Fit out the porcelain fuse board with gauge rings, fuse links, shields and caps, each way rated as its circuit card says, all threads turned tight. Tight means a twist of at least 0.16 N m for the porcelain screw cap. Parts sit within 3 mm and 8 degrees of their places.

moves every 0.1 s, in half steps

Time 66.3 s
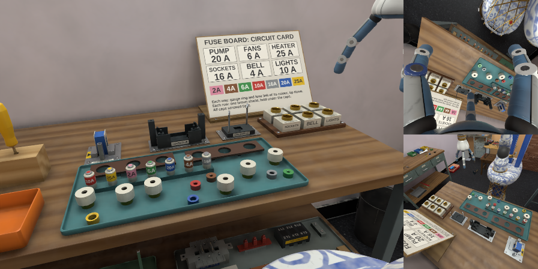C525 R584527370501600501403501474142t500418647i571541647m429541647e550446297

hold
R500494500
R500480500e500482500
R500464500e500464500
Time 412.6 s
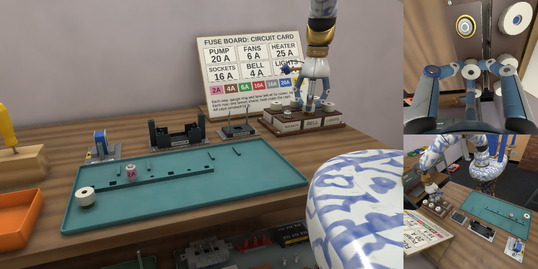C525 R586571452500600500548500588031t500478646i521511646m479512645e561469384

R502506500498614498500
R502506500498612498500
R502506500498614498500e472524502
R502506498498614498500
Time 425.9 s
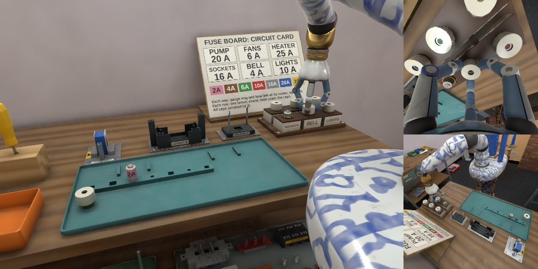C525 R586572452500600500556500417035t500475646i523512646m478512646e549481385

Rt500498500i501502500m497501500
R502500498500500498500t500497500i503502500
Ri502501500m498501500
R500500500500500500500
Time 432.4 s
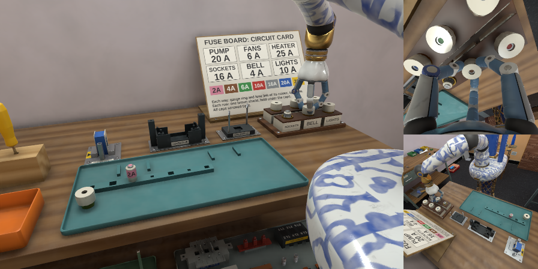C525 R585573452500600500557500418031t500478645i525505645m486518644e548482385

Rt500516493i470499487m516478487
Rt500506498i490498497m506493497
R506502499t500499500i501500500m500501500
R506502499500504500500t500499500i501501500m499500500
Rt500499500i501502500m498500500
Rt500499499i501503500m498500500
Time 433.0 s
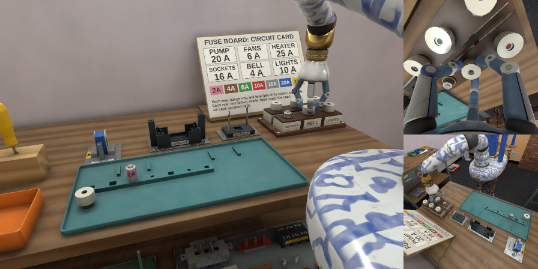C525 R585573452500600501556500417035t500475646i527505645m485519645e548481385

Rt500498499i502502500m497501500
Ri501501500
R502494500
R500474498500494500500
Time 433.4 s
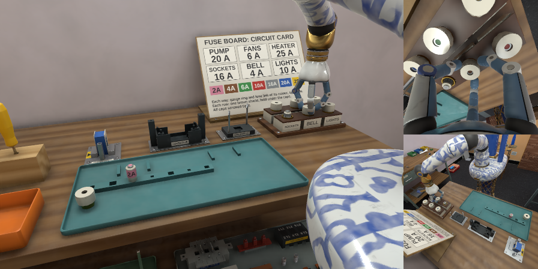C525 R586573452500600500556500417040t500472645i528506645m482520645e548481385

R492454494500484500500t500498500i501502500m496500500
R467442479500464500500t500497501i500506501m493498501
R438444463500448500500i500507502m493497502e462450451
R417464449498448500500t500497501i499507501m494497501
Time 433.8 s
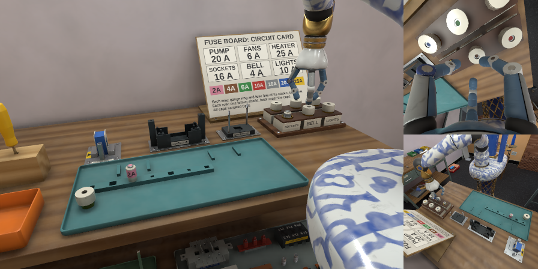C525 R579562448500600501573500432044t500470645i528511646m477518646e544473379

R405484442498452500500t500498501i500504501m496498501
R400496440498454500500
R400498438498454500500i500501500
R400500438498454500500i500501500e459474435
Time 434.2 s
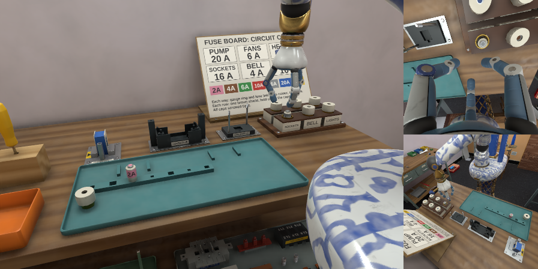C525 R559560436500600500592500461047t500468646i528515646m473516647e534464365

R400500440500452500500e461478435
R400500440500452500500e469480437
R402500440498454500500e476480440
R402500440498454500500e479484443
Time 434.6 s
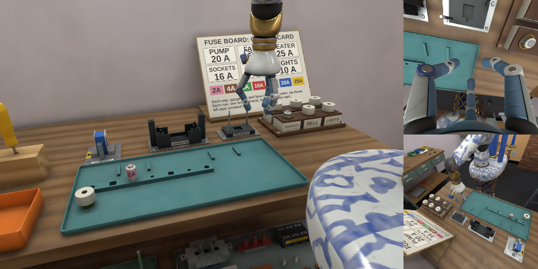C525 R538560424500600501600500494048t500468646i528516646m473516647e527460352

R402500440498454500500e479486445
R402500438500454502500e482490447
R402498440500454502500
R402500440498452500500
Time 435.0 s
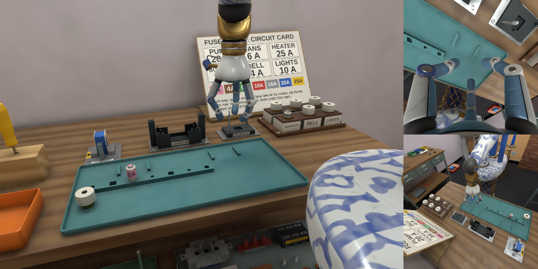C525 R520560413500600501597500523048t500468646i528516646m473516647e523457340

R401498442498452500500
R402500440500454500500
R402498440500454502500
R402500440498454502500e482510465
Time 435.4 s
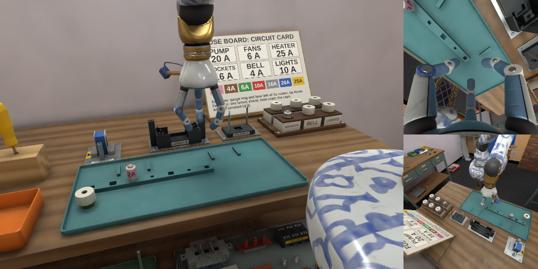C525 R499560401501600501584499554048t500468646i528516646m473516647e521457332

R403500442498454502500
R403500442500454500500
R403498442500456500500
R403498442500460502500
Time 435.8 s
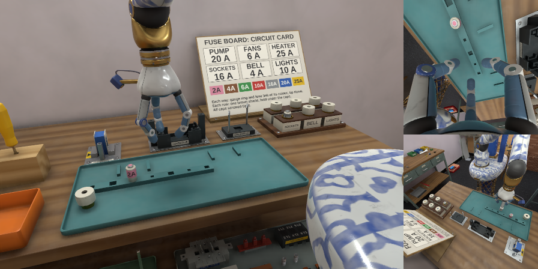C525 R475560387501600500558499582048t500468646i528516646m473516647e516461326

R403502442500464502500
R403504442498464502500
R403508442498462502500e471546490
R403514444500456502500
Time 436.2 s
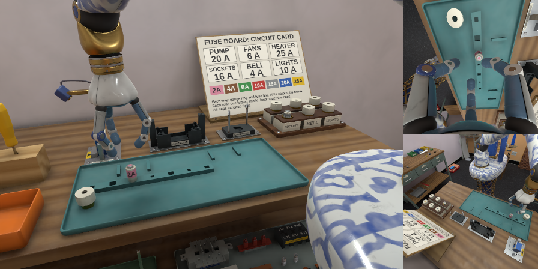C525 R457561376501600500537500593048t500468646i528516646m473516647e511469324

R408522445500450502500
R425532458498446502500
R446538471498448502500
R470536486499460504500
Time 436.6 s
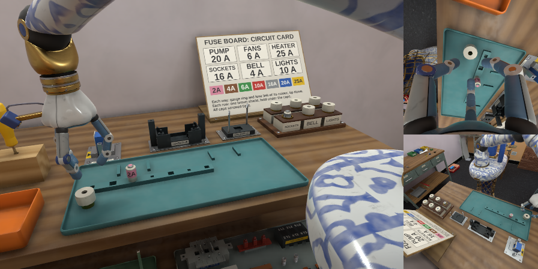C525 R438567365501600500497500600048t500468646i528516646m473516647e505481325

R488528494498474502500
R500518500500488502500
R500510500
R500504500
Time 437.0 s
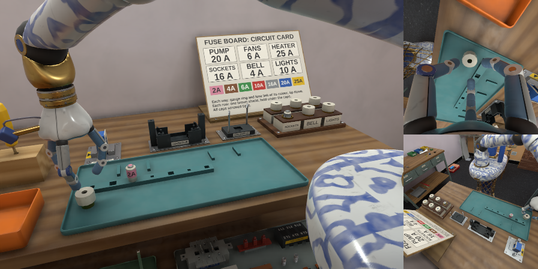C525 R437572364500600500485500599048t500468646i528516646m473516647e504484326

hold
hold
hold
hold
R502516498
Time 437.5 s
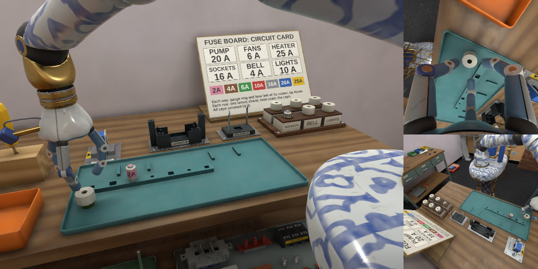C525 R437572365500600500485500599048t500468646i528516646m473516647e504484326

R503534495
R502542498
R500536500t500502500i498499500m502498500
R500528500t500505500i496498500m504497500
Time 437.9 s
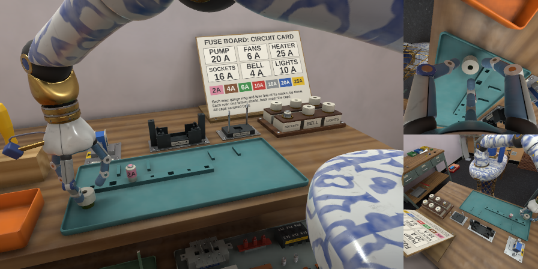C525 R437580364500600500485500599047t500468646i528516646m473516647e503487326

R500518500
Rt500505500i496498500m504497500
R500502500t500505500i496498500m504497500
Rt500505500i496498500m504498500
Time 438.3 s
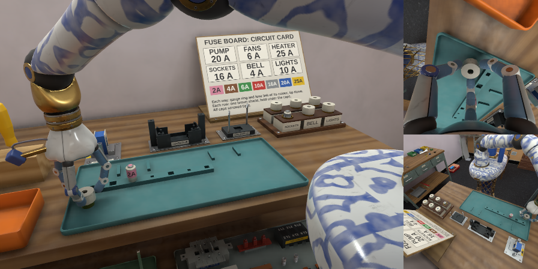C525 R437582364500600500485500599038t500473646i524513646m477513647e503489326

Rt500499500i496498500m501500500
Rt500504498i495497498m506497497
R500496500t500512495i486492493m515491492
R500488500500498500500t500518492i480488489m522487488
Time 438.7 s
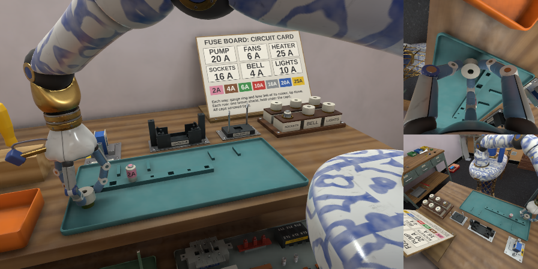C525 R437582364500600500485500599033t500475646i521512646m479512646e503488326

R502468500500492500500t500517493
R507446503500480500500m519488490
R521424512500462500500i480490490e516446498
R538412524498446500500t500517492i479490489m519487489e527430500
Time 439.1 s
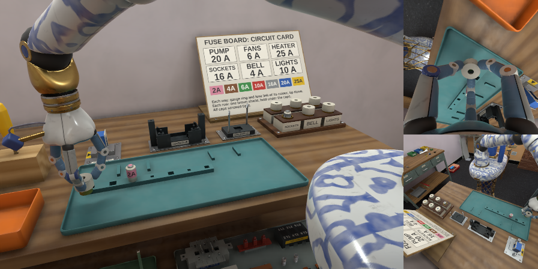C525 R439572365500600501471500596031t500476646i521511646m480512646e505481325

R557420536498440500500t500519491i477488487m522485487e537422508
R574436547500442500500
R587454556500446500500m522485488
R594468561500452498500
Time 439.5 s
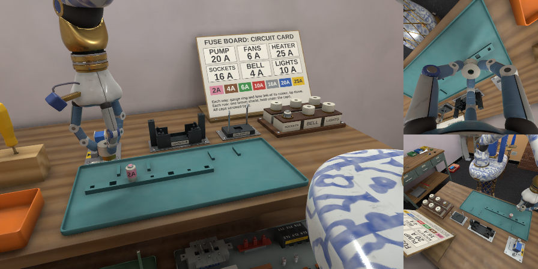C525 R453558374499600500435499576031t500477646i521511646m480512646e514464328

R596482562500458498500
R596490562502460498500
R596494562500460500500
R596498562500458500500
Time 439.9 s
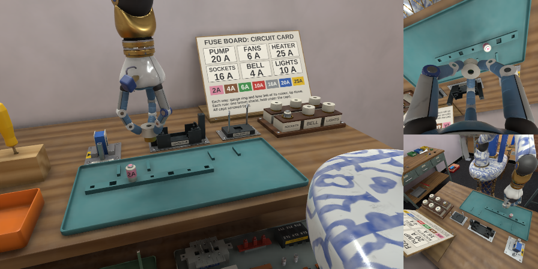C525 R471555385500600500417500556031t500477646i521512646m480512646e524454335

R597500564500458500500
R596500562500458498500e539478534
R596498562502456498500e538482532
R594498561502456500500e541484536
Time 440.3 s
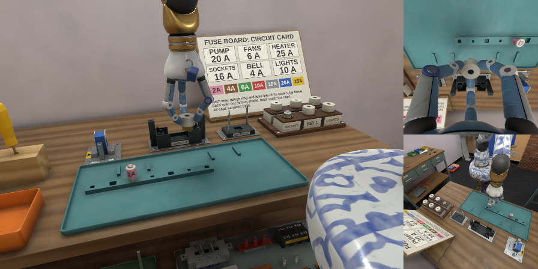C525 R493555400500600500403500524031t500477646i521512646m480512646e533449343

R594498563500458500500e544486539
R596498562500458500500e542490542
R594500563500458500500
R596500562502458500500
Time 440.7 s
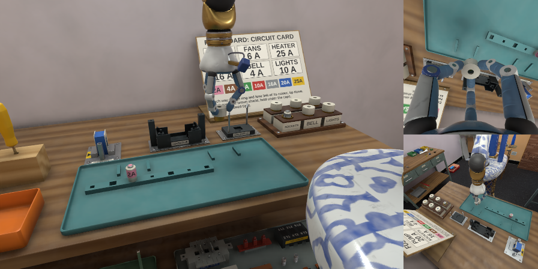C525 R514555413500600500400500494031t500477646i521512646m480512646e543446351

R594498563502458500500
R594498563502458500500
R594498563500462500500i477488488m521484487
R596500562500466500500
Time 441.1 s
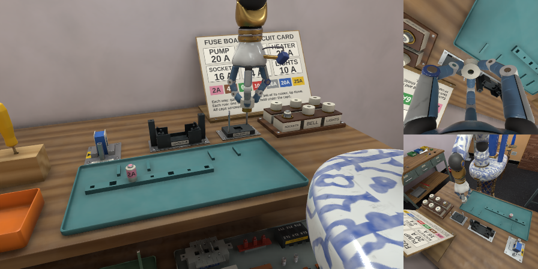C525 R531555424500600500405500468031t500477646i521512646m480512646e553447360

R596502562502468500500
R596502562502468500500e538518541
R594504563502466500500
R592510561502460500500
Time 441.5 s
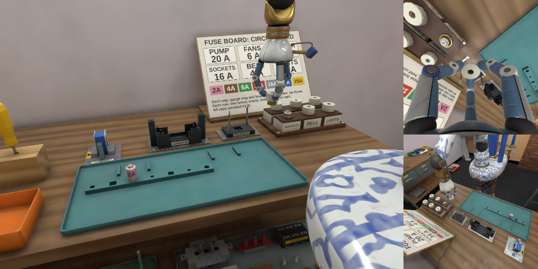C525 R552556437500600500416500446031t500476646i520512646m479511646e562450369

R580516554502454500500
R563522541500452500500
R536522525502462500500
R517520511502474500500
